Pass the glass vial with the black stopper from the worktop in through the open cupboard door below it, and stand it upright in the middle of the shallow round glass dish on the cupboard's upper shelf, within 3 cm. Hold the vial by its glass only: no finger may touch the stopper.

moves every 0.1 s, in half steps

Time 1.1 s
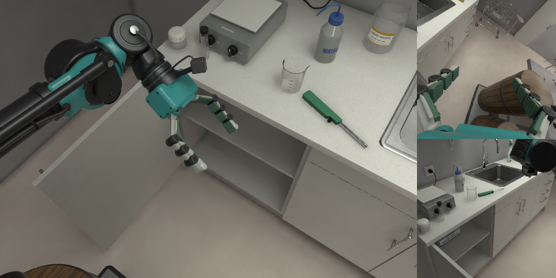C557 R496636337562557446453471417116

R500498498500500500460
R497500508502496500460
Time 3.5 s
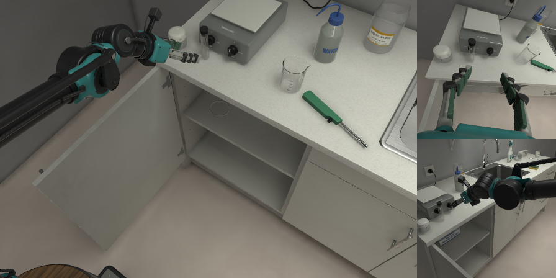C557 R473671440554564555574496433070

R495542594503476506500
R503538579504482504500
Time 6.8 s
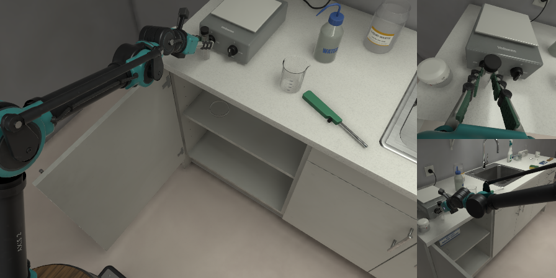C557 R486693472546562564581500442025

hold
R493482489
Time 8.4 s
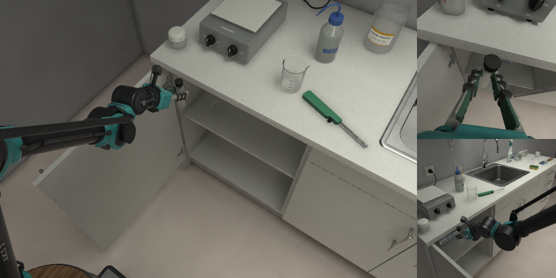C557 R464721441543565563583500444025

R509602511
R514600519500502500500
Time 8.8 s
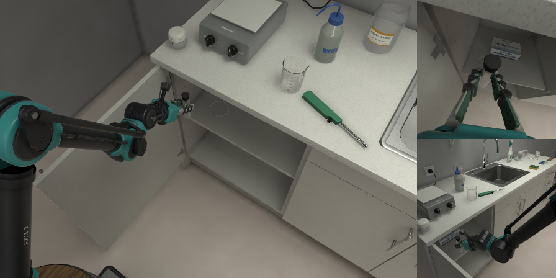C557 R467743446543564564583500444025

R514550519500500500500
R507524509
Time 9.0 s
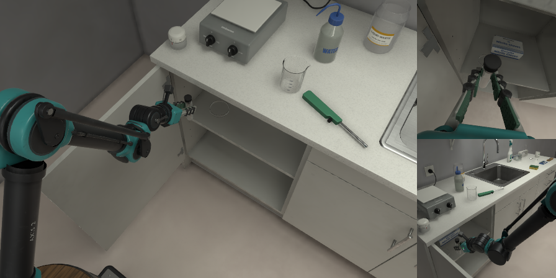C557 R469748448543564564583500444025

hold
hold
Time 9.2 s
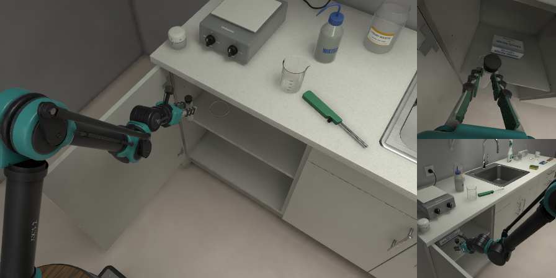C557 R469748448543564564583500444025

hold
R505514509502502498500
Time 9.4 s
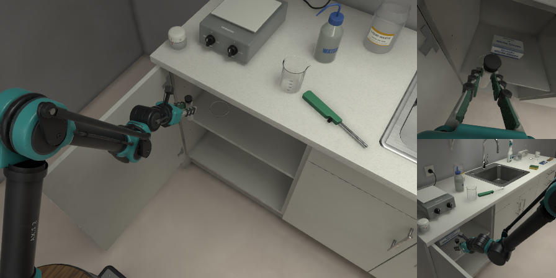C557 R469748448544564564582500443025

R514534521
R523558536502502498500
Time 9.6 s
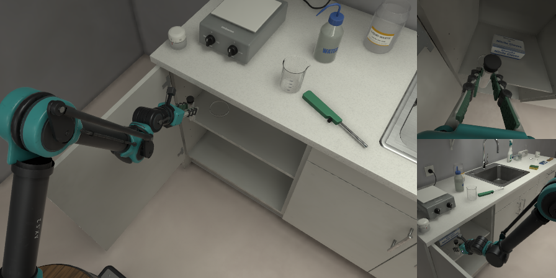C557 R471754451545563564582500443025

R530572545502502498500
R535576551504502498500
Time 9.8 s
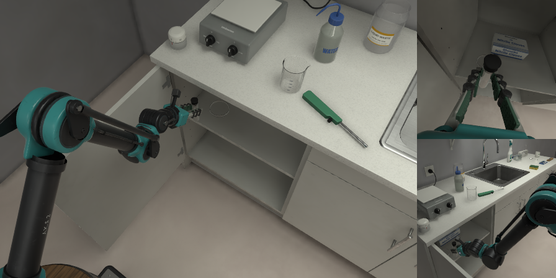C557 R474763457546561564582500442025

R539572554502502498500
R541566558502502500500
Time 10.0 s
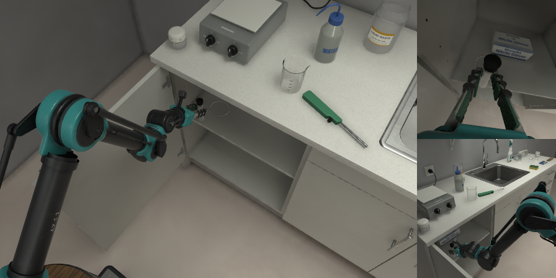C557 R478769461546561564581500442025

R542560564502504500500
R548548569502502498500
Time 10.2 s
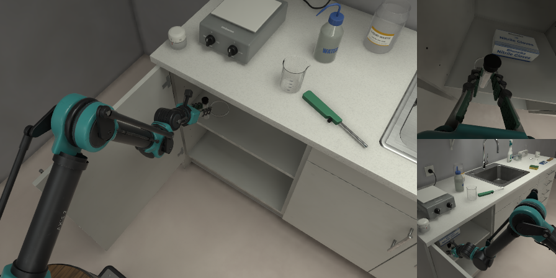C557 R484777470547560564580500440025

R552536571
R546526563502500498500
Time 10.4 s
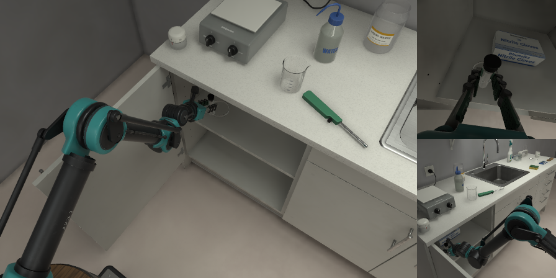C557 R490782478548560564580500440025

R538518550
R529514537500500500500
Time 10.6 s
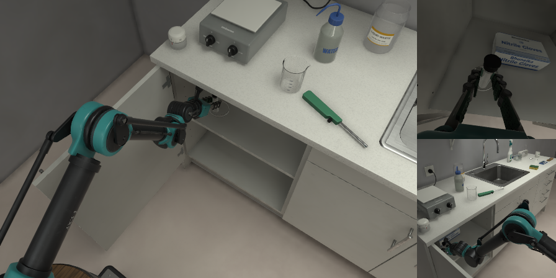C557 R493784483548560564580500440025

R522514528
R514514519498500502500
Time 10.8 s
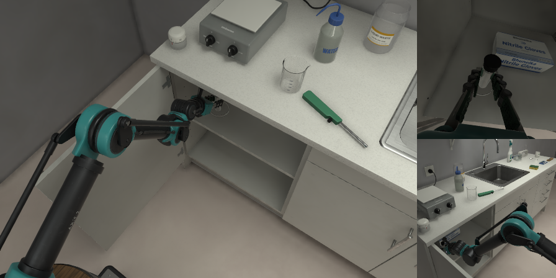C557 R495785486548560564580500440025

R509512513
R505510507
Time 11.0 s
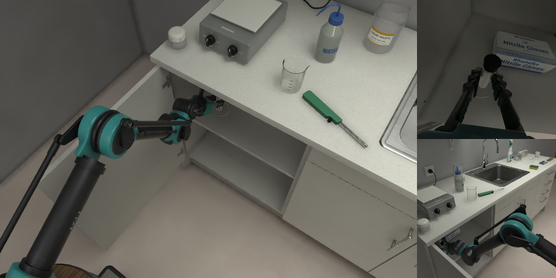C557 R496788487547561563580500440025

R504506502500500502500
R502502500
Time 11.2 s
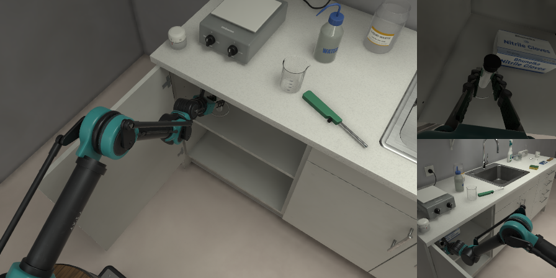C557 R497788488547562563580500440025

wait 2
R500500498500500500540
R500500498500500500540
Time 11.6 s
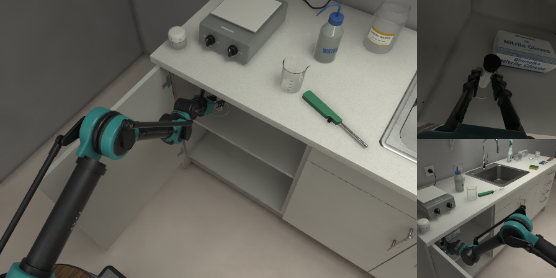C557 R497788488547561563580500440025

R500500498500500500540
R500498500500500500540
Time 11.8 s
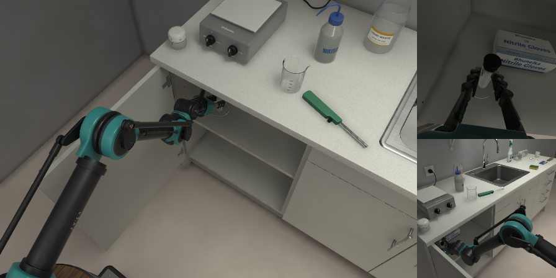C557 R497789488547562563580500440033

R498496500500500500537
hold
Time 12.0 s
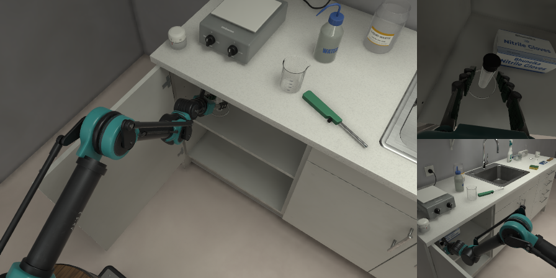C557 R497789488547562563580500440059

hold
hold
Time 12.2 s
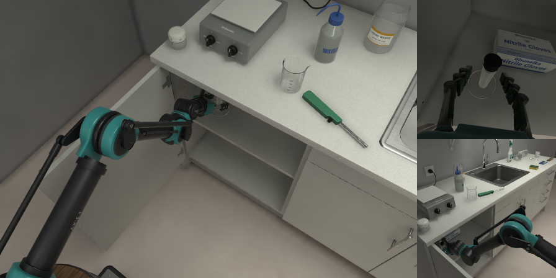C557 R497789488547562563580500440070

R495492489
R484488476
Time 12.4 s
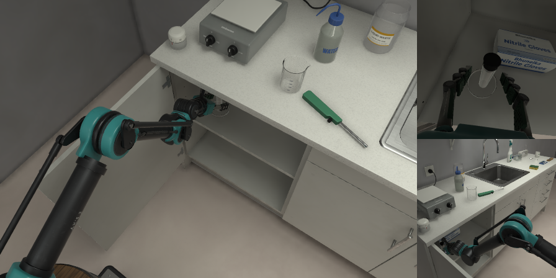C557 R496789487547562563580500440070

R470482459
R459476444
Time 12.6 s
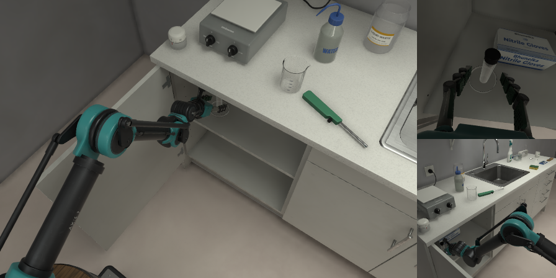C557 R493787483547561563580500440070

R452464433
R450446427498498500500
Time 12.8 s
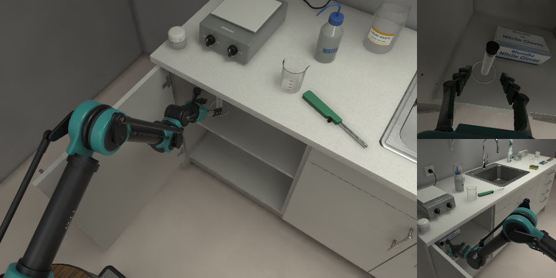C557 R488784476547561564580500440070

R451432425
R452422427
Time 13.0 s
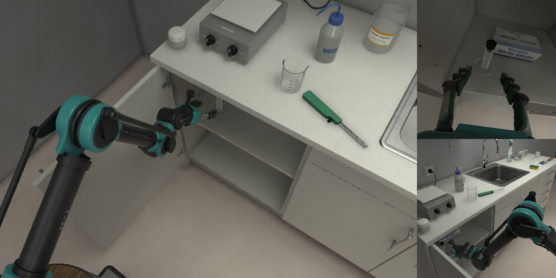C557 R483777468546562564581500441070

R458428438500498500500
R468442453
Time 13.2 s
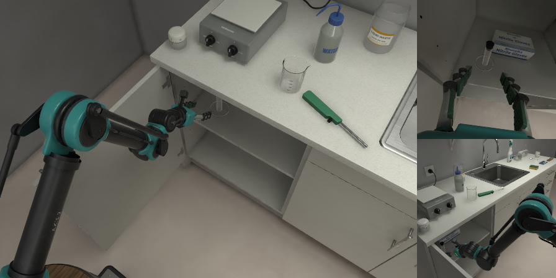C557 R478769461546562564581500442070

R480462472
R493482487
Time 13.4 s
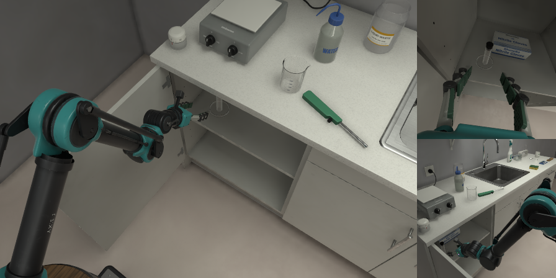C557 R475765458546562564581500442070

hold
hold
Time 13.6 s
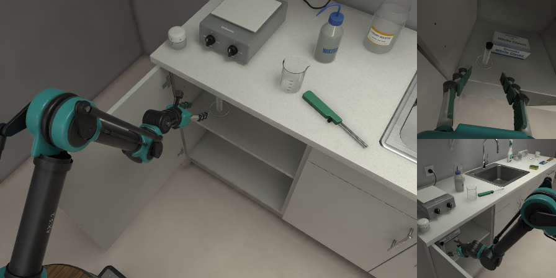C557 R475765458546562564581500442070

hold
hold
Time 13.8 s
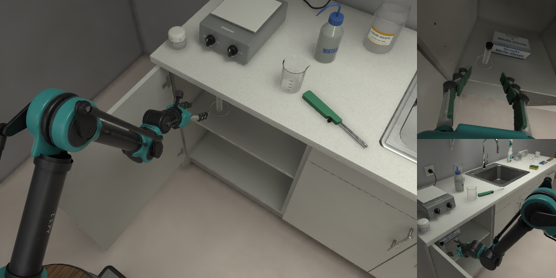C557 R475765458546562564581500442070

R498496498
hold
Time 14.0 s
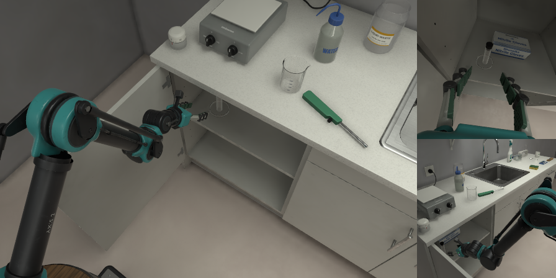C557 R475765458546562564581500442070

hold
hold
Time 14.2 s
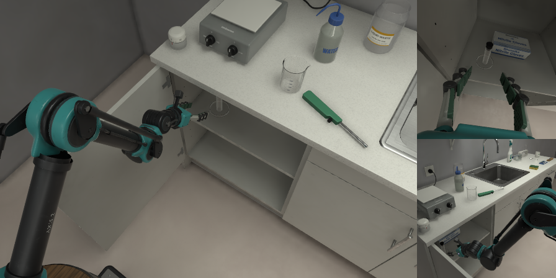C557 R475765458546562564581500442070

done
